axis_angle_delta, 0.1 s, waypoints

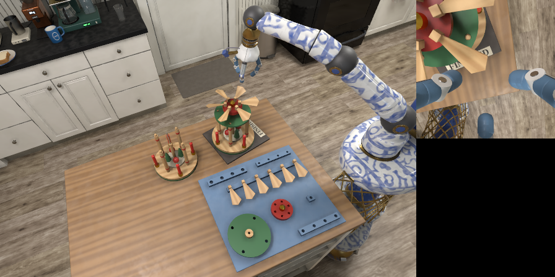R 455 -447 314, 7 -8 -99, -71 -71 0, 53, tips 0 -35 147, 30 17 146, -30 17 146. Base. Camera 917 317 1033, -20 -58 -79, -90 43 -8

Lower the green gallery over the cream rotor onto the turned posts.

position: 0.0 -0.1 0.0; rotation: 0.98 0.20 -0.04 0.1; gripper: 5.3; thumb: 0.0 0.0 0.0; index: 0.0 0.0 0.0; middle: 0.0 0.0 0.0
base: 1.5 3.6 -2.1
